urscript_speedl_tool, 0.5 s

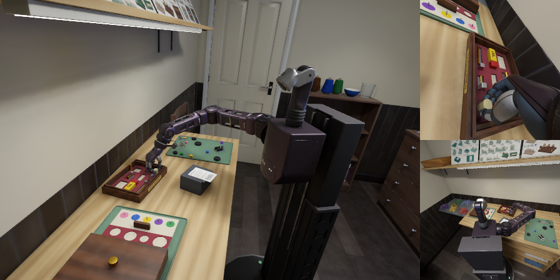R -216 634 1016, 14 99 9, -79 16 -58, 16, tips 13 25 105, 20 53 106, 5 53 105, -8 35 49, -18 35 44. Base. Camera 669, 3 41 91, 100 -8 0

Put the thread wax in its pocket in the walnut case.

speedl(in_tool([0.001, 0.004, 0.003, -0.02, -0.01, 0.00]), a=5)
rq_move(254)
set_thumb([0.000, 0.000, 0.000])
set_index([0.000, 0.000, 0.000])
set_middle([0.000, 0.000, 0.000])
set_ring([0.000, 0.000, 0.000])
set_little([0.000, 0.000, 0.000])
set_base([0.000, 0.000, 0.000])
